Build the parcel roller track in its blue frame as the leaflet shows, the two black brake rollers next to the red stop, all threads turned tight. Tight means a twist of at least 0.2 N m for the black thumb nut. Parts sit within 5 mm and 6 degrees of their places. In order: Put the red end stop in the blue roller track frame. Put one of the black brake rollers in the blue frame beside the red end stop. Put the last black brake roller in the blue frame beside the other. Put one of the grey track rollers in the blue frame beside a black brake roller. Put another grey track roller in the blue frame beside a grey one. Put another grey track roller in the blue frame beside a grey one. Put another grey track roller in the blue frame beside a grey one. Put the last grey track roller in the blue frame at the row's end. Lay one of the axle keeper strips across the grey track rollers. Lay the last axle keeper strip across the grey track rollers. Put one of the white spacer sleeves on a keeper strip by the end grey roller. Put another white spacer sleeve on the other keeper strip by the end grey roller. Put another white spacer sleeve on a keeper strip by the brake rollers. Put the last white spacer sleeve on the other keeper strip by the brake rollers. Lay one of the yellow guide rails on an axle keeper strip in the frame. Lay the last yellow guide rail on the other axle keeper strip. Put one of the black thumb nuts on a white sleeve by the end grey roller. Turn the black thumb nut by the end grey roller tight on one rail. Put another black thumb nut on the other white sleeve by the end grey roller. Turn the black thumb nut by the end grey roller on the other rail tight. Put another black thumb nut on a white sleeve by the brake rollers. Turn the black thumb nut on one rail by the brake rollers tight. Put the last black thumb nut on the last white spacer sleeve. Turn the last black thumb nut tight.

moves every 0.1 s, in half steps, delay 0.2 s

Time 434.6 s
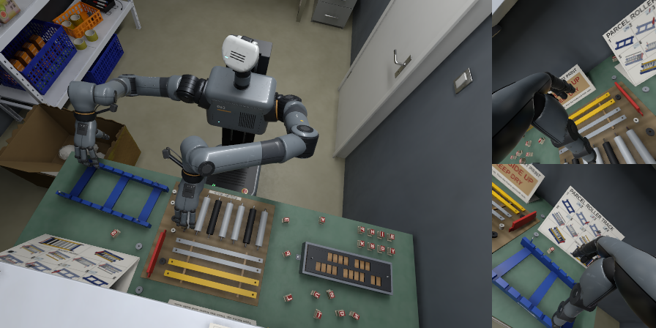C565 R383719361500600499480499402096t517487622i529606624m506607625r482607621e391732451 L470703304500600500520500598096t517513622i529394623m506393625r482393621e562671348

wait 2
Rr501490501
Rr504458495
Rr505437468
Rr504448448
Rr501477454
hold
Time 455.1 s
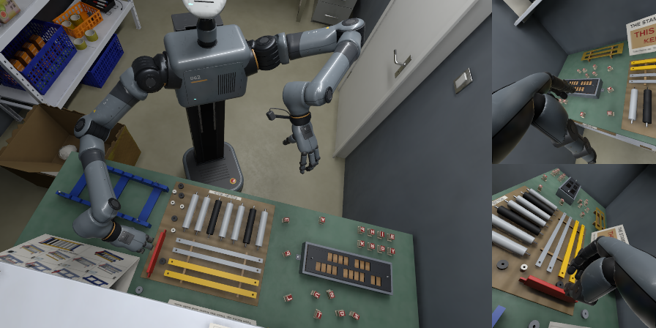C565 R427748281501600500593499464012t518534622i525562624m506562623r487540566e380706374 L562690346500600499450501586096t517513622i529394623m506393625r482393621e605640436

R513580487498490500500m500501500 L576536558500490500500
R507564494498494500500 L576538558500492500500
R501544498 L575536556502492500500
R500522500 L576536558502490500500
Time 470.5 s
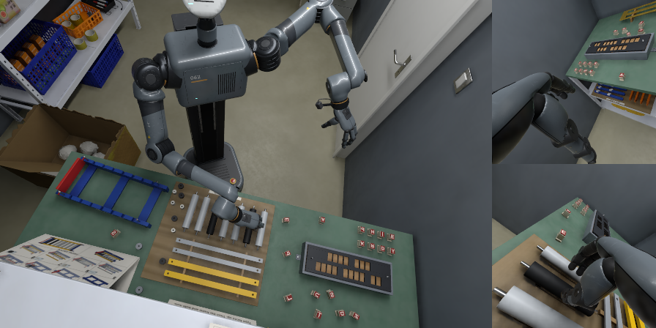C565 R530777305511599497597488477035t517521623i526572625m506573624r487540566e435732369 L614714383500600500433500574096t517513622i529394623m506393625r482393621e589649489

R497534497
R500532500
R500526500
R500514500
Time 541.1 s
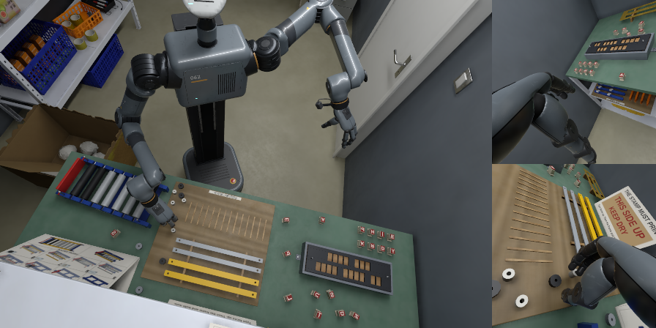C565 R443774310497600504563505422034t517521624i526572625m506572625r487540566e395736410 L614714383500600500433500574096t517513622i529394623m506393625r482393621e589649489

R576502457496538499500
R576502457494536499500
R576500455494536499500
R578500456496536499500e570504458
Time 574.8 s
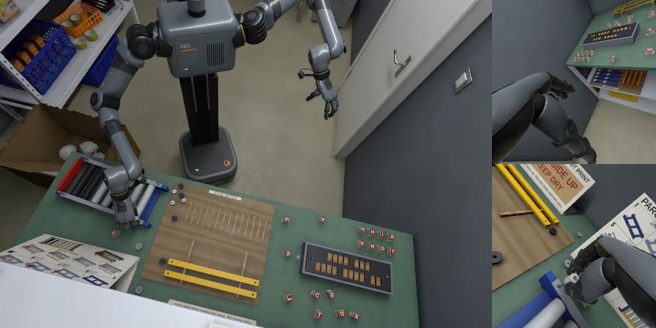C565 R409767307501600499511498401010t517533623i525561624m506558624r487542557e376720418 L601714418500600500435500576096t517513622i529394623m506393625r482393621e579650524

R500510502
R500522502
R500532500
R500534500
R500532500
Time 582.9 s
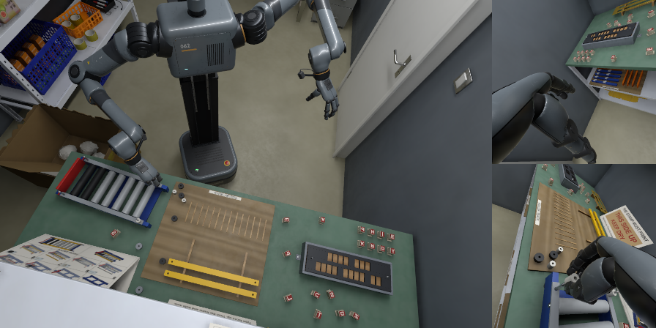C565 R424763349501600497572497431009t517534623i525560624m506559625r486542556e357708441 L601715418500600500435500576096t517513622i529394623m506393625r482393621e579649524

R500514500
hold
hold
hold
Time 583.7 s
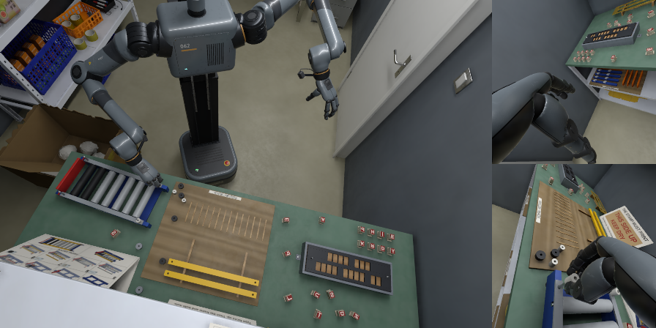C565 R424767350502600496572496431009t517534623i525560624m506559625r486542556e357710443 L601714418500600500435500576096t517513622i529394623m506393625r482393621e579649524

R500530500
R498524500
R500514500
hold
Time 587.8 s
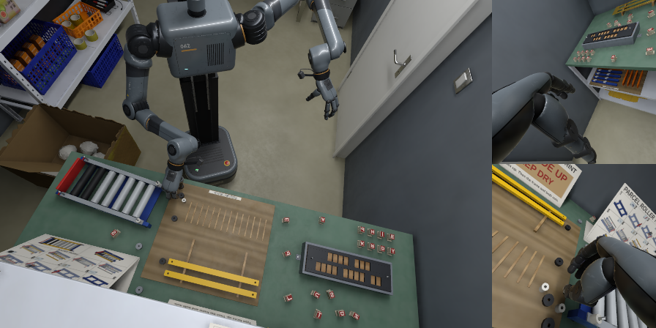C565 R451763335500600499458499409020t517529623i525565624m506566625r487540566e402738424 L601715418500600500435500576096t517513622i529394623m506393625r482393621e579650524

R505566497500510500500
R502548500
R500524500
R500508500
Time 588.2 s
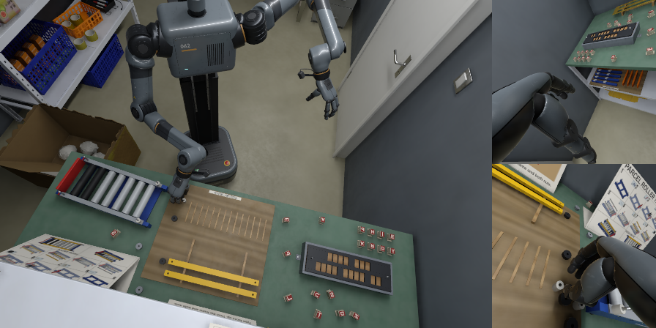C565 R454776334500600500445500417020t517529623i525565624m506566625r487540566e409739424 L601715418500600500435500576096t517513622i529394623m506393625r482393621e579650524

hold
hold
R500510500
R500522498500500498500e496498499
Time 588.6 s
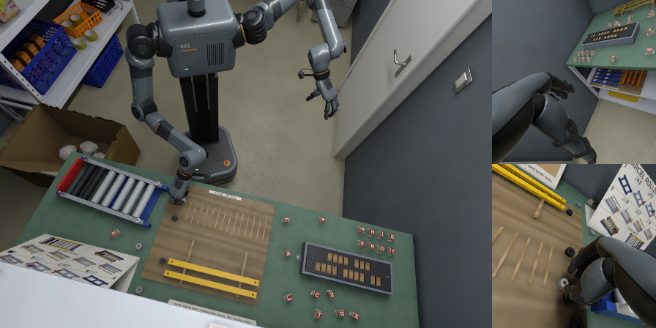C565 R454779334500600500444500417020t517529623i525565624m506566625r487540566e409740424 L601714418500600500435500576096t517513622i529394623m506393625r482393621e579650524

R500530498e498500499
R500530498
R502528500
R500524502
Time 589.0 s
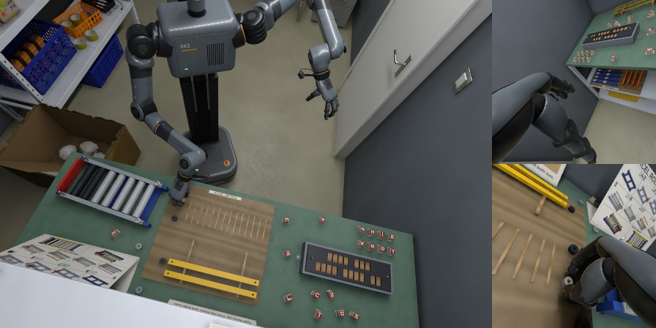C565 R454784333501600499444500417020t517529623i525565624m506566625r487540566e409739424 L601715418500600500435500576096t517513622i529394623m506393625r482393621e579650524

R500514502
hold
hold
Rt500501500i500498500m500496499
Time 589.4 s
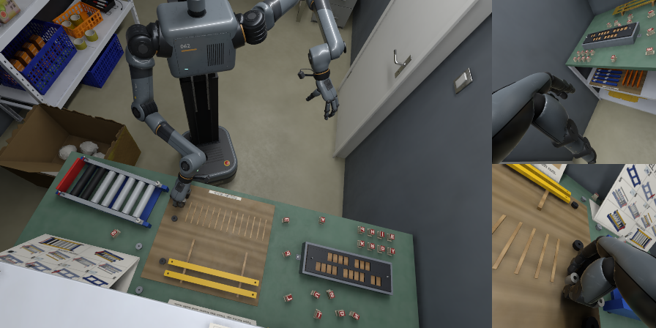C565 R454788333501600499445500417020t517529623i525565624m506566625r487540566e409740425 L601714418500600500435500576096t517513622i529394623m506393625r482393621e579650524

Rt500503500i500496500m500494499
hold
Rt500503500i500496500m500496500
Rt500503500i500496500m500496500
Rt500498500i500496500m500496500
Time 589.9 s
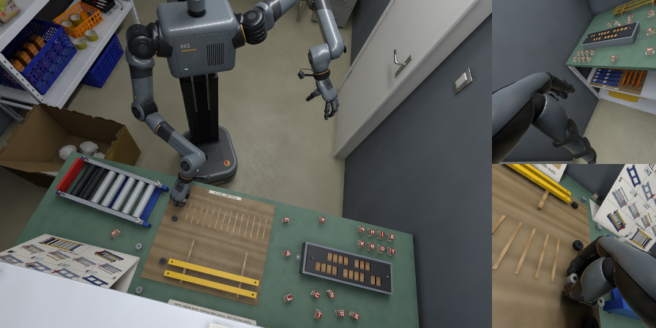C565 R454788333501600499445500417014t517531623i525562624m506560624r487540566e409740425 L601714418500600500435500576096t517513622i529394623m506393625r482393621e579650524

Rt500501500i500499500m500500499
Rt500506498i500499499m500500499r500500499
R500498500t501510498i500499499m500499499r500500497
R500482498t501508498i500498499
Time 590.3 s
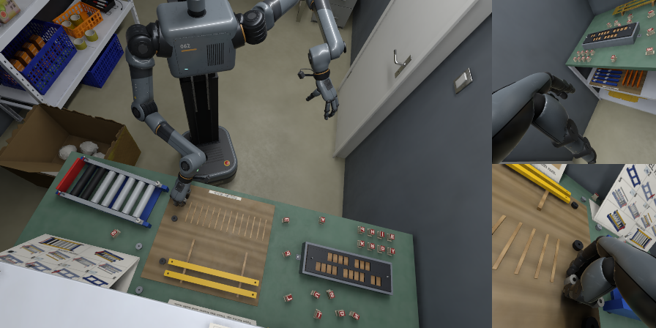C565 R454788333501600499444500417013t517530624i525560625m506558624r487540566e409740425 L601714418500600500435500576096t517513622i529394623m506393625r482393621e579650524

R498462499i500496499m500497499r500500497
R492436500m500496499r500500497
R482416500t500505499e485494489
R463408501r500500497e473490490
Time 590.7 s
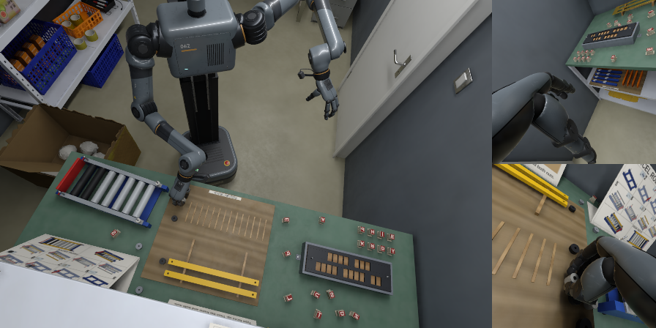C565 R453782333501600499444500417010t517533623i525561625m506559624r487540563e409740425 L601715418500600500435500576096t517513622i529394623m506393625r482393621e579650524

R440414500
R418434501t500506498m500498499r500501497
R402458501
R393478501
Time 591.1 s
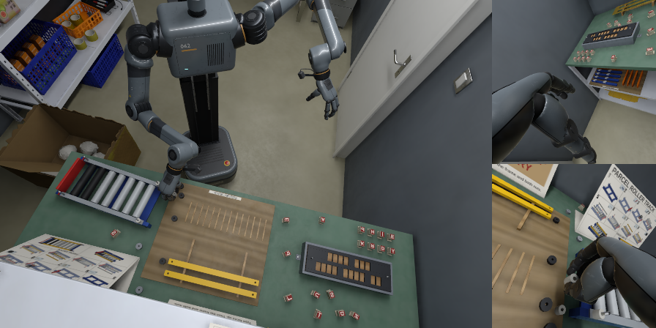C565 R444764333501600499445500417010t517532623i525560624m506558624r487540560e404738424 L601715418500600500435500576096t517513622i529394623m506393625r482393621e579650524

R391492502r500501498
R390498504500502502500e441486535
R390500504
R389500502
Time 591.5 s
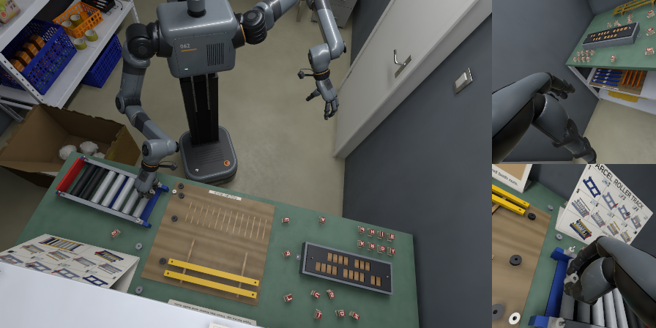C565 R421760334501600499445500417010t517533623i525560624m506558624r487542557e392737430 L601714418500600500435500576096t517513622i529394623m506393625r482393621e579650524

R389500502
R389500502
R389500502
R389500502e460476528
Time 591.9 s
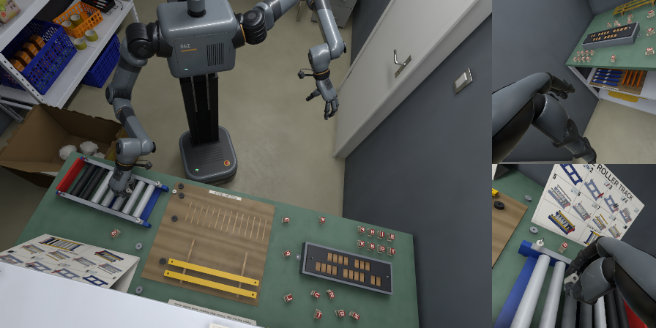C565 R397759335501600499444500417010t517533623i525560624m506558624r487542556e381733438 L601714418500600500435500576096t517513622i529394623m506393625r482393621e579650524

R389500502
R390500504
R388500504
R387500503
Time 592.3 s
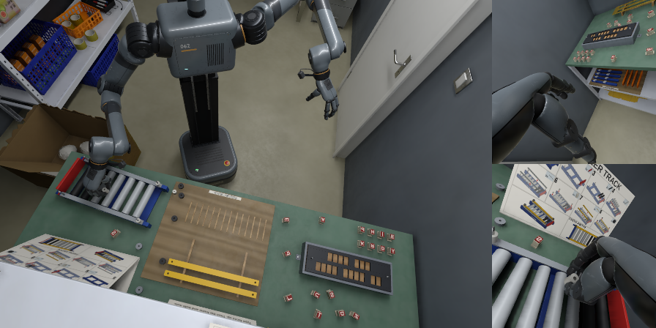C565 R373760336501600499444500417010t517533623i525560624m506558624r487542556e373728445 L601714418500600500435500576096t517513622i529394623m506393625r482393621e579650524

R389500502
R390500504
R392500504e475472500
R394500503
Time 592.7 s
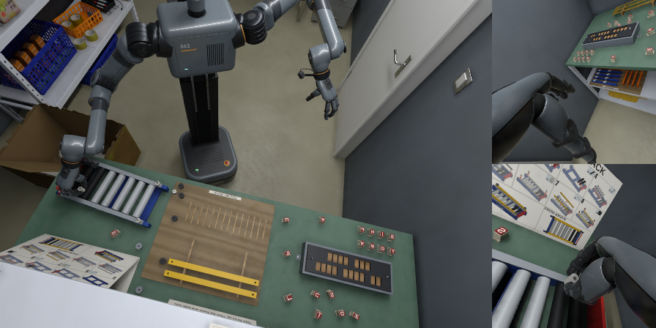C565 R349759337501600499444500417010t517533623i525560624m506558624r487542556e368724447 L601714418500600500435500576096t517513622i529394623m506393625r482393621e579650524

R402502503
R433510502500500502500
R465518500
R487516499
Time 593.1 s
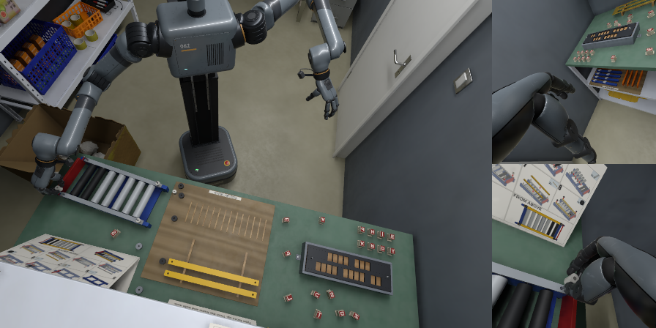C565 R328760337501600499444500417010t517533623i525560624m506558624r487542556e363719446 L601714418500600500435500576096t517513622i529394623m506393625r482393621e579650524

R496506501
hold
hold
hold
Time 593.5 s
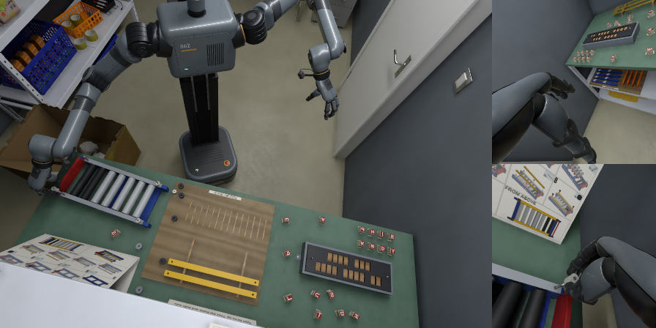C565 R325762337500600500444500417010t517533623i525560624m506558624r487542556e363718445 L601715418500600500435500576096t517513622i529394623m506393625r482393621e579650524

hold
R502504500498500500500
R502506500497500503500
R502510500495500503500
R502512500495500503500
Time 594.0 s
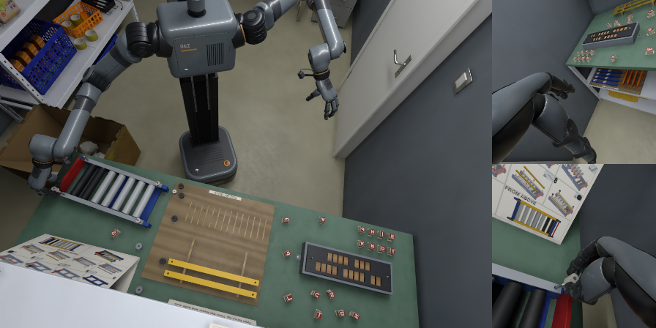C565 R325763337500600499444499417010t517533623i525560624m506558624r487542556e363718446 L601714418500600500435500576096t517513622i529394623m506393625r482393621e579650524

R502514500
R500516500
hold
R500504498
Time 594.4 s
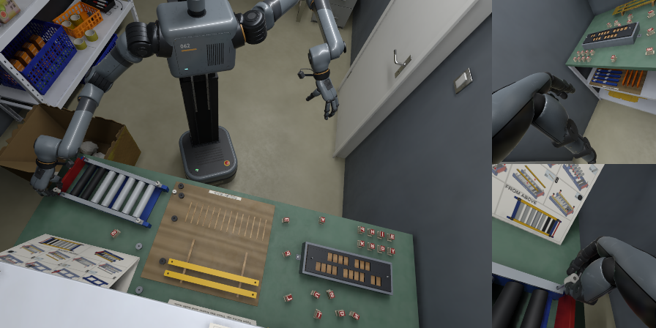C565 R325766337498600496444495417010t517533623i525560624m506558624r487542556e364720447 L601714418500600500435500576096t517513622i529394623m506393625r482393621e579650524

hold
hold
R500510502
R500522500
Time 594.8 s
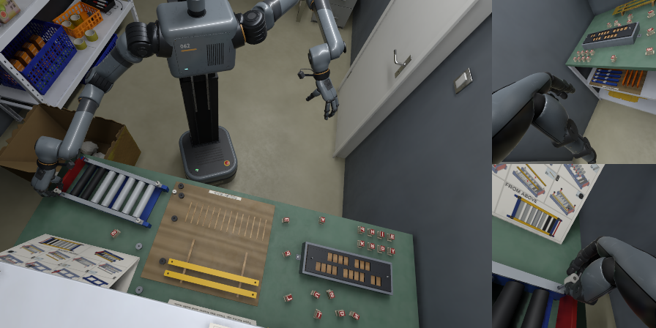C565 R325767337498600496444495417010t517533623i525560624m506558624r487542556e365720446 L601714418500600500435500576096t517513622i529394623m506393625r482393621e579650524

R500530500
R500532500
R500530500
R500524500
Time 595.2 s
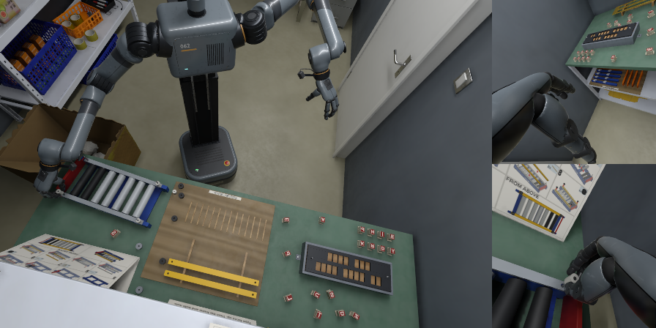C565 R325771337498600496444496417010t517533623i525560624m506558624r487542556e366722446 L601714418500600500435500576096t517513622i529394623m506393625r482393621e579650524

R502516501
R502506501
hold
hold
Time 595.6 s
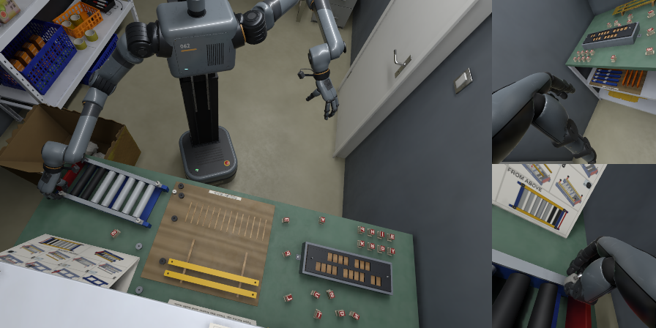C565 R325776337498600496444496417010t517533623i525560624m506559624r487542556e367723445 L601714418500600500435500576096t517513622i529394623m506393625r482393621e579650524

Rt500504499i500497499r500501500
Rt500501500i500499500m500499500r500501500
Rt500499500i500501500m500501500r500499500
Rt500499500i500501500m500502500r500499500
Rt500498500i500502500m500502500
Rt500498500i500503500m500503500
Rt500498500
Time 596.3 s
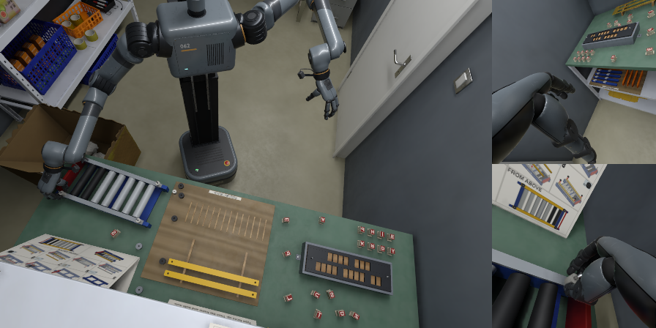C565 R325776337498600496444495417013t517531623i525562625m506560624r487542556e367723445 L601714418500600500435500576096t517513622i529394623m506393625r482393621e579650524

Rt500499500i500502500m500504500r500500502
R500498500t500499500r500499505
R500484500i500501500r500500506
R500466500r500499506
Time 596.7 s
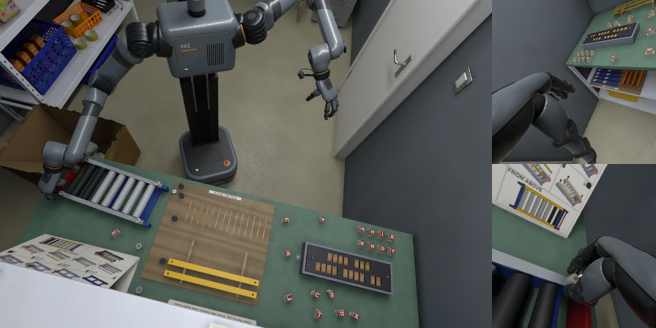C565 R325776337498600496444495417018t517529623i525564625m506563624r487542557e367723445 L601714418500600500435500576096t517513622i529394623m506393625r482393621e579650524

R508442500r500499505
R525428502500498498500t500499501r500499504
R557444505500492498500
R588472506502488500500e499502523
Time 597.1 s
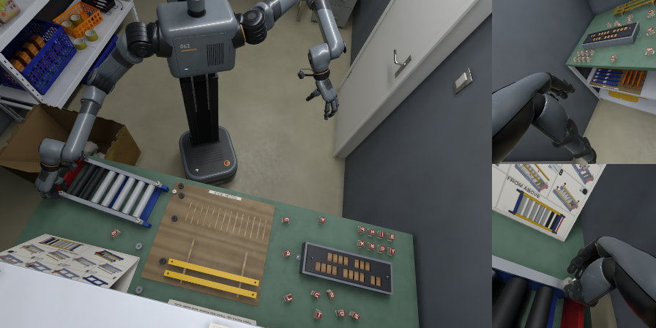C565 R326769337498600496444495417020t517529623i525565625m506565625r487541564e366722447 L601714418500600500435500576096t517513622i529394623m506393625r482393621e579650524

R602492506502486500500e505508521
R604498506502486500500e510512516
R606502505501486498500e513516511
R607502507501486498500e514514507
